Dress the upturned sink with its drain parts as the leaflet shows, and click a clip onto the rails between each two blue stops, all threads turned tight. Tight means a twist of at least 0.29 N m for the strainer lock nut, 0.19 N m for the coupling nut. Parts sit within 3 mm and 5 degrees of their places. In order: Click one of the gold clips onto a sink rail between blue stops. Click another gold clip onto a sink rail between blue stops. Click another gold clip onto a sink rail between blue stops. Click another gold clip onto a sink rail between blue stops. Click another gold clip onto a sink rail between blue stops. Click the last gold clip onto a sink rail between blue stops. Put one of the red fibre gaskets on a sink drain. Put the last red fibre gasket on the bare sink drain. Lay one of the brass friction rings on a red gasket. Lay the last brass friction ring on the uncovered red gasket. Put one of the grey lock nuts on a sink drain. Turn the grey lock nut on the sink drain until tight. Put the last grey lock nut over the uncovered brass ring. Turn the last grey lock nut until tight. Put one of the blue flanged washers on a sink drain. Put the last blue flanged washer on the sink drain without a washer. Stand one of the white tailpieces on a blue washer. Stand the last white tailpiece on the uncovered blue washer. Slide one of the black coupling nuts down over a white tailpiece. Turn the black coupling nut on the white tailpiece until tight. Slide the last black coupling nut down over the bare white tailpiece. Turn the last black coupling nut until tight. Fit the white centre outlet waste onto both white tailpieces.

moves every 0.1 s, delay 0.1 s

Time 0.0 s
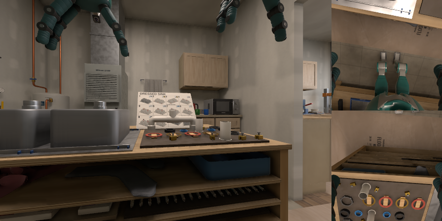C500 R542458306500600500404500473126t500425646i512574647m488574647e602419266 L454464310501600500596499526126t500575645i512426647m488426647e403421257 E484500

hold
R500497499e498493495 L500496499e498502503
R500489498501500500500e495479485 L501488499501500500500e497503507
R500480498e491465476 L501479498e497499507
R500474498e488459474 L500473498501500500500e500493506
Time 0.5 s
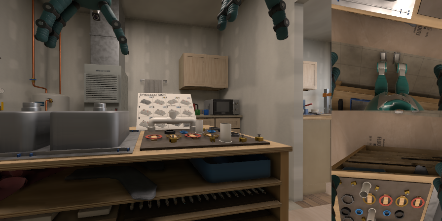C500 R542457305500600501404500473126t500425646i512574647m488574647e601418262 L454463309501600501596499526126t500575645i512426647m488426647e402424258 E484500

R500470498501500501500e486458474 L500470498501500501500e504490504
R500475499e490465482 L500474499e505487501
R501479499e495472492 L501479500500500500500e505487499
R500481501e498477498 L500482501e506488498
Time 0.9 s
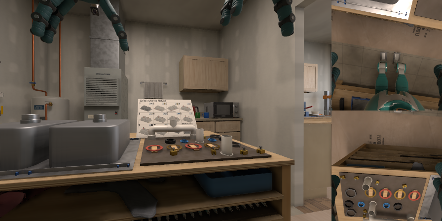C500 R543457302499600502404500473126t500425646i512574647m488574647e596413250 L455462307500600502596500526126t500575645i512426647m488426647e404432258 E484500

R499486503499500499500e498479501 L500487502499500500500e507491497
R499496504498500499500e496483503 L499498504498500500500e506497499
R499503504e497492504 L498505504498500499500e503504502
R499504503499500500500 L499507503
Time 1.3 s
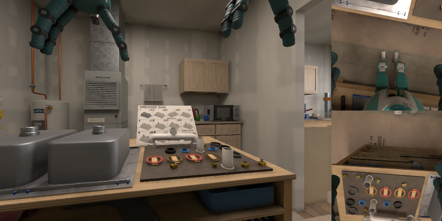C500 R543464302500600500404500473126t500425646i512574647m488574647e595415249 L455469307500600500597500526126t500575645i512426647m488426647e407439256 E484500

L500501501
hold
hold
R501499499
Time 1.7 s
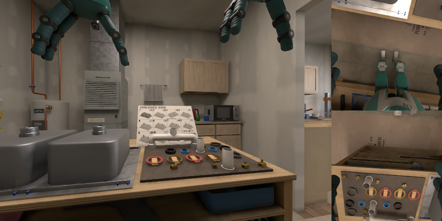C500 R542464303500600500404500473126t500425646i512574647m488574647e594415250 L455470307501600499596499526126t500575645i512426647m488426647e407441257 E484500

R503499501
R506498503501499501500
R510496505502499501500e506501495
R515495506503499501500e508501493
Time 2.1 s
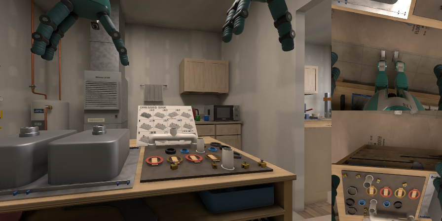C500 R544464304499600501404500472126t500425646i512574647m488574647e596415250 L455470307501600499596499526126t500575645i512426647m488426647e407441257 E484500

R519495508504498502500e511503492
R524495510504497502500e514504491
R528495511504497502500e515506491
R532495511505496502500e517507489
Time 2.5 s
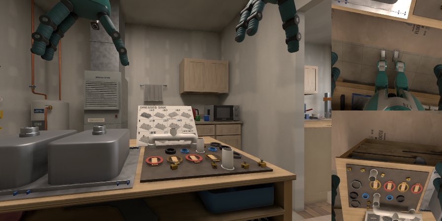C500 R554462308496600506405499469126t500425646i512574647m488574647e600417247 L455470307501600500596499526126t500575645i512426647m488426647e407441257 E484500

R536498511505495502500e519510490
R538498511505494502500e520511490
R540502511505494502500e521513491
R541506511505493502500e521516492
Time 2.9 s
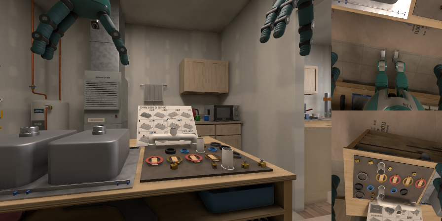C500 R570461313492599513408497461126t500425646i512574647m488574647e609421243 L455470307501600500596499526126t500575645i512426647m488426647e407441257 E484500

R541510511504491501500e521518494
R540515511504490501500e521520497
R538518511504489501500e520520498
R535524511502487501500
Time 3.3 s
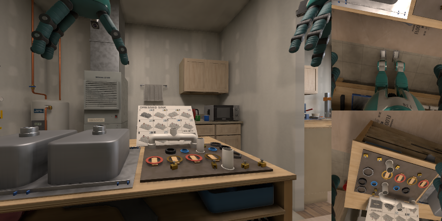C500 R588467318487598518415498448126t500425646i512574647m488574647e619429240 L455470307501600500596499526126t500575645i512426647m488426647e407441257 E484500

R530527511502486500500e516523505
R525531512502485499500e514524507
R520533512501483499500e512524510
R515535512501481499500e510523513
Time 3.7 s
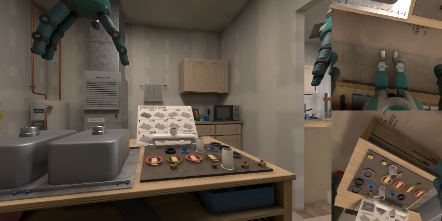C500 R600479323482597516428499430126t500425646i512574647m488574647e626439242 L455470307501600499596499526126t500575645i512426647m488426647e407440257 E484500

R510535513501480498500e507521515
R505535513500480497500e504520518
R501534513500479496500e502518519
R497532513500478496500
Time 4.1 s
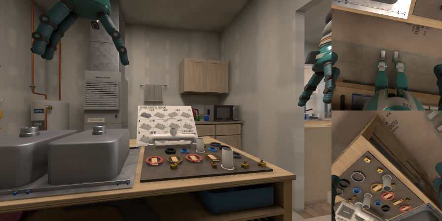C500 R604495328481598511453500412126t500425646i512574647m488574647e629449249 L455470307501600500596499526126t500575645i512426647m488426647e407441257 E484500

R494529513500479496500
R493528512500479495500e495510519
R492523511501479495500e494506518
R491520511501478494500e493505518
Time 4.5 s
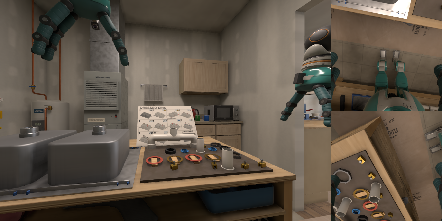C500 R602508333484599505484502401126t500425646i512574647m488574647e628455257 L455470307501600499596499526126t500575645i512426647m488426647e407441257 E484500

R492518510500481494500e492504518
R493514509500483494500e492501514
R493511508500484495500e492500513
R494508507500486495500e493500511
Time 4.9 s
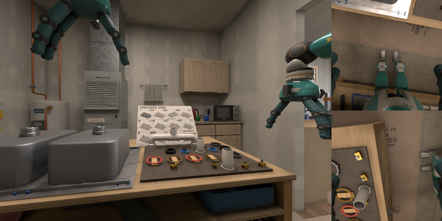C500 R598515338492600501514502401126t500425646i512574647m488574647e625457265 L455470307501600499596499526126t500575645i512426647m488426647e407440257 E484500

R496506506500488495500e494499508
R497505505500490496500e494498507
R497504504500492497500
R498503503500494498500
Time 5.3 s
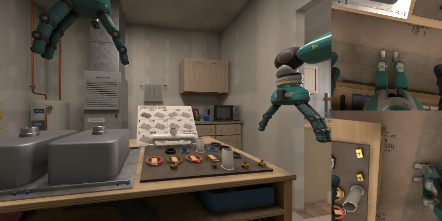C500 R597518340498600500531501405126t500425646i512574647m488574647e622456269 L455470307501600500596499526126t500575645i512426647m488426647e407440257 E484500

R499501501500497499500
R500500500
hold
hold
R498503505t500502500i500498500m500498500
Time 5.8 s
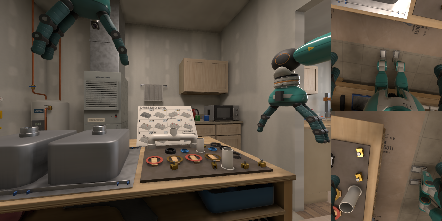C500 R597518341500600500535500406126t500425646i512574647m488574647e621457271 L455470307501600500596499526126t500575645i512426647m488426647e407441257 E484500

R496507511t500511500i500489500m500489500
R494513519t500512500i500488500m500488500
R493520526t500511499i500489499m500489499
R491528529t500508499i500490499m500490499
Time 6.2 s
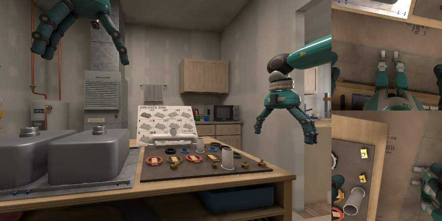C500 R595521346500600500535500406113t500434646i512564647m488564647e618458275 L455470307501600500596499526126t500575645i512426647m488426647e407441257 E484500

R491532529t500506500i500489500m500489500e478513527
R493531524t500506500i500488500m500488500
R495526518t500506500i500487500m500487500
R498518509t500507500i500488500m500488500
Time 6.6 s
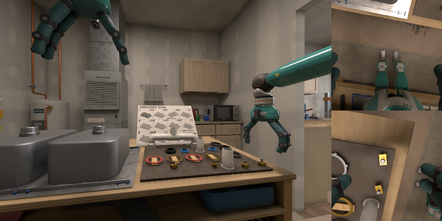C500 R591534357500600499535499406092t500443646i512552647m488552647e609464286 L455470307501600499596499526126t500575645i512426647m488426647e407440257 E484500

R499512503t500508500i500488500m500488500
Rt500508500i500488500m500488500
Rt500509500i500488500m500488500
R500500500t500509500i500488500m500488500
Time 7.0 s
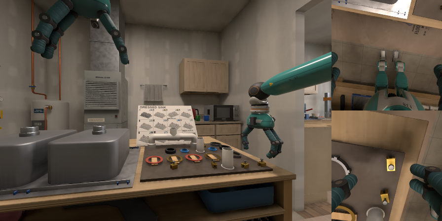C500 R591540360500600500535500406069t500451646i512538647m488538647e607467289 L455469307501600500596499526126t500575645i512426647m488426647e407440257 E484500

Rt500509500i500488500m500488500
Rt500511500i500495500m500495500
Rt500512500i500495500m500495500
Rt500512500i500497500m500497500
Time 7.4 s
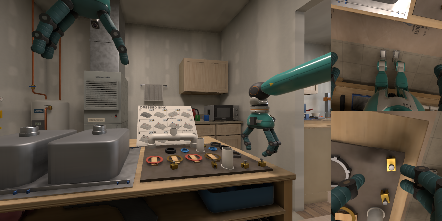C500 R591540360500600500535500406046t500462646i512525647m488525647e607467289 L455470307501600500596499526126t500575645i512426647m488426647e407440257 E484500

Rt500505500i500499500m500499500
R501500500t500513496i500488497m500488497
R502502499t500505500i500499500m500499500
R503506498t500513496i500491497m500491497
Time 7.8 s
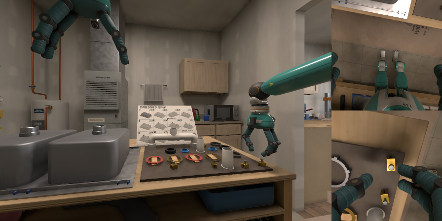C500 R591540360500600500535500406031t500473645i512522646m488522646e607467289 L455470307501600500596499526126t500575645i512426647m488426647e407440257 E484500

R504512497t500499501i500504501m500504501
R504516497t500498501i500504501m500504501
R503517498
R501515499500500501500
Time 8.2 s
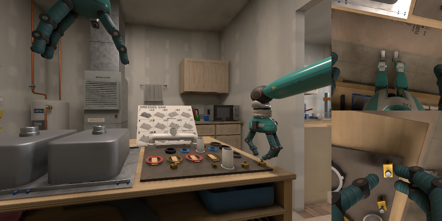C500 R593544359500600500535500406023t500479644i512519646m488519646e608469288 L455470307501600500596499526126t500575645i512426647m488426647e407440257 E484500

R500511499
R500506500500500500500
hold
R500501500
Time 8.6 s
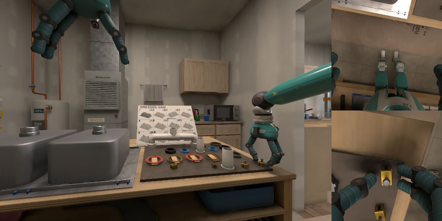C500 R593549359500600500535500406027t500477645i512522646m488522646e608471288 L455470307501600500596499526126t500575645i512426647m488426647e407440257 E484500

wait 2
R499501500
Rt500503500i500496500m500496500
R499501500t500507500i500493500m500493500
Rt500503499i500498499m500498499
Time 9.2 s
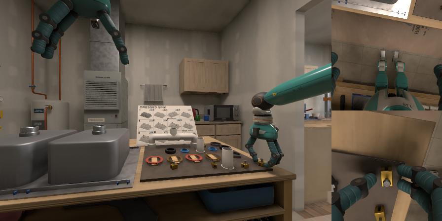C500 R593550359500600500535500406027t500478645i512521646m488521646e608471289 L455470307501600500596499526126t500575645i512426647m488426647e407440257 E484500

Rt500502500i500498500m500498500
Rt500504500i500496500m500496500
Rt500503501i500497501m500497501
Rt500504500i500496500m500496500
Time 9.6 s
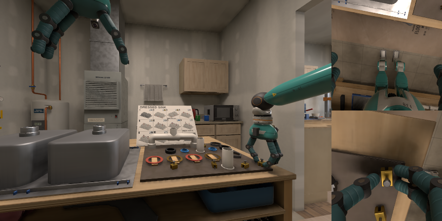C500 R593550359500600500535500406018t500482645i512517646m488517646e608471289 L455470307501600500596499526126t500575645i512426647m488426647e407440257 E484500

Rt500500499i500499500m500499500
Rt500503498i500497498m500497498
Rt500507497i500495498m500495498
Ri500495498m500495498
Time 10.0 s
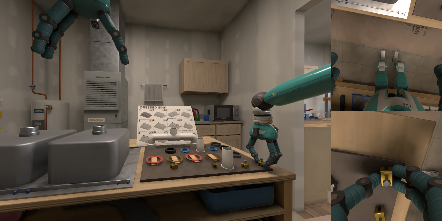C500 R593550359500600500535500406014t500484645i512515647m488515647e608471289 L455470307501600500596499526126t500575645i512426647m488426647e407440257 E484500

Rt500507498
Rt500507498
Ri500495498m500495498
hold
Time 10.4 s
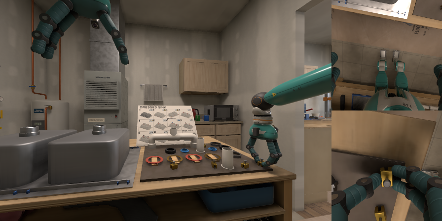C500 R593550359500600500535500406012t500485645i512514646m488514646e608471289 L455470307501600500596499526126t500575645i512426647m488426647e407440257 E484500

hold
R500497500t500506498i500495499m500495499
R499494499t500505498i500496499m500496499
R496487498500501500500
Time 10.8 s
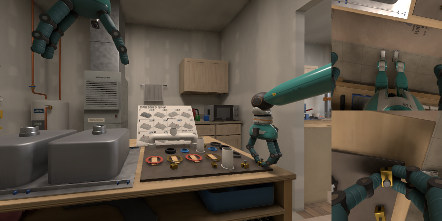C500 R593549359500600500535500406012t500485645i512514646m488514646e608471289 L455470307501600500596499526126t500575645i512426647m488426647e407440257 E484500

R492481497500502500500
R483473495500506500500t500504499i500496499m500496499
R472469492500511500500
R461465488499519500500
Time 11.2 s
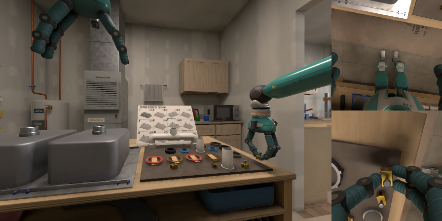C500 R588541357500600500530500405012t500485645i512515646m488515646e609467287 L455470307501600500596499526126t500575645i512426647m488426647e407440257 E484500

R453465485499526500500
R448467484500532500500e489481504
R445469483499538500500i500497499m500497499
R443472482499541500500
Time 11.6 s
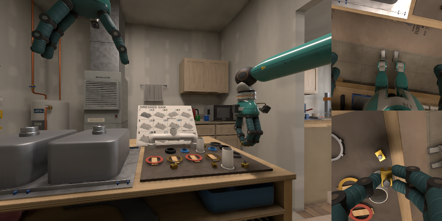C500 R569527351500600501494501400012t500485645i512514646m488514646e606459288 L455470307501600500596499526126t500575645i512426647m488426647e407440257 E484500

R442477481499542500500
R442481481499541501500
R443484482499538501500
R449489484499530500500e471488511
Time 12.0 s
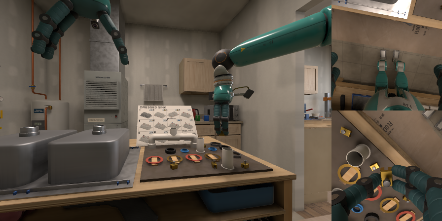C500 R543516344500600500437500422012t500485645i512514646m488514646e597454292 L455470307501600499596499526126t500575645i512426647m488426647e407440257 E484500

R457493486500522500500
R470496490500514500500
R482498494500507501500
R492499498500503501500
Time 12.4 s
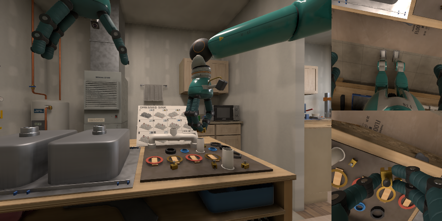C500 R524512338501600500414501449012t500485645i512514646m488514646e586450297 L455470307501600500596499526126t500575645i512426647m488426647e407440257 E484500

hold
R500500500
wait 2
B500498503
B499496507
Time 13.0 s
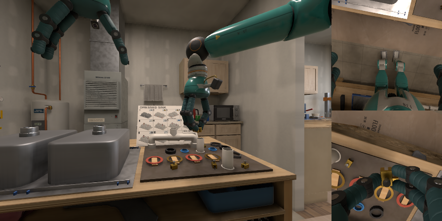C500 R522512337500600500413500451012t500485645i512514646m488514646e584450297 L455470307501600500596499526126t500575645i512426647m488426647e407440257 E484500

B498493512
B498489518
B498486523
B497483528
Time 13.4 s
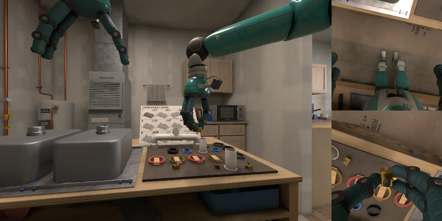C500 R522512337500600500413500451012t500485645i512514646m488514646e585450297 L455470307501600500596499526126t500575645i512426647m488426647e407440257 E484500

B497480532
B497477536
B496475541
B496473545
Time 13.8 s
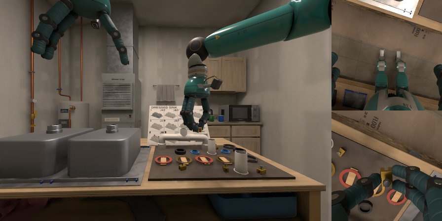C500 R522512337500600500413500451012t500485645i512514646m488514646e585450297 L455470307501600500596499526126t500575645i512426647m488426647e407440257 E484500

B496471548
B496469551
B495467555
B495465557
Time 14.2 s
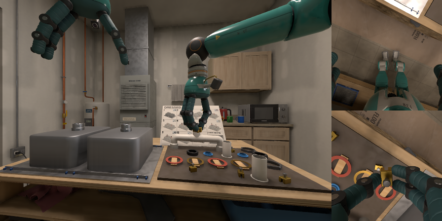C500 R522512337500600500413500451012t500485645i512514646m488514646e585450297 L455470307501600500596499526126t500575645i512426647m488426647e407440257 E484500

B495464559
B495463561
B495462563
B495461563
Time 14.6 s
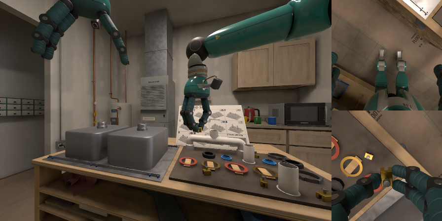C500 R522512337500600500413500451012t500485645i512514646m488514646e584450297 L455470307501600500596499526126t500575645i512426647m488426647e407440257 E484500

B495461564
B495461564
B495461564
B495461563
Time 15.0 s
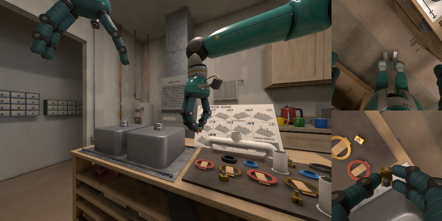C500 R522512337500600500413500451012t500485645i512514646m488514646e584450297 L455470307501600500596499526126t500575645i512426647m488426647e407440257 E484500

B495462562
B495463560
B495465558
B495466556
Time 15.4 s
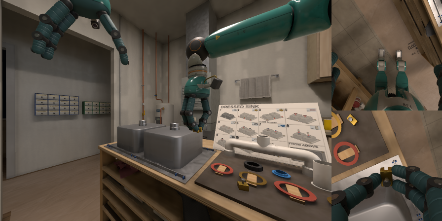C500 R522512337500600500413500451012t500485645i512514646m488514646e584450297 L455470307501600500596499526126t500575645i512426647m488426647e407440257 E484500

B496468553
B496469550
B496471547
B496474543
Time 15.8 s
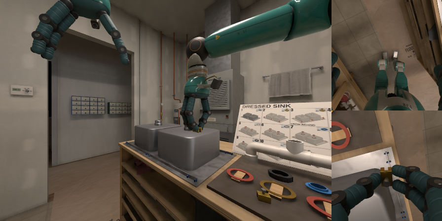C500 R522512337500600500413500451012t500485645i512514646m488514646e584450297 L455470307501600500596499526126t500575645i512426647m488426647e407440257 E484500

B496477539
B497479534
B497482530
B497485525
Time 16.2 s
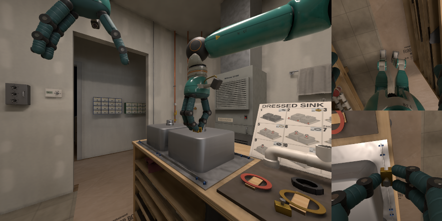C500 R522512337500600500413500451012t500485645i512514646m488514646e584450297 L455470307501600500596499526126t500575645i512426647m488426647e407440257 E484500

B498487521
B499490516
B499494510
B499497505
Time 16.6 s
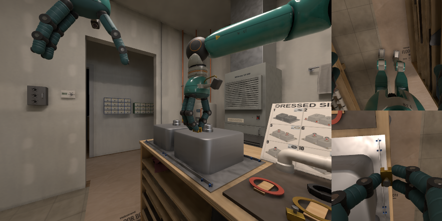C500 R522512337500600500413500451012t500485645i512514646m488514646e584450297 L455470307501600500596499526126t500575645i512426647m488426647e407440257 E484500

hold
hold
hold
hold
